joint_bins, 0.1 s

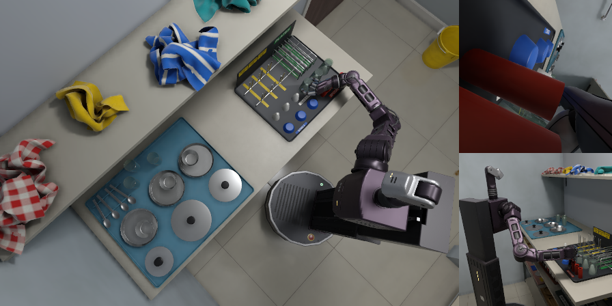R joints -38 38 54 86 -60 63 25, 297 -527 63, 85 -31 -42, 35 94 0, 63, tips 12 1 104, 20 77 105, 5 77 105, -9 34 52, -18 33 47. Torso joints 715. Base. Camera 509 168 1290, 5 -21 -98, -96 -27 0

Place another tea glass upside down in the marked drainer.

126 127 130 130 128 128 129 200 128 128 128 128 128 128 128 128 128 128 128 128 128 128 128 128 128 128 128
